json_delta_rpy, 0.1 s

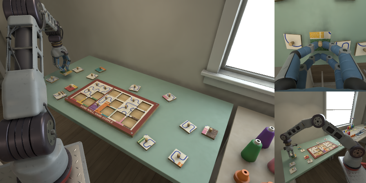R 976 -112 60, 0 0 -100, -52 85 0, 6, tips 18 -10 146, 18 12 146, -18 6 145, -18 -5 146. Base. Camera -123 -160 604, 74 -32 -59, -39 -92 1

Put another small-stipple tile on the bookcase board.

{"arm": {"position": {"x": -11.5, "y": -5.5, "z": 4.0}, "rotation": {"roll": -0.5, "pitch": -0.3, "yaw": -6.2}, "grip": 0.00}}
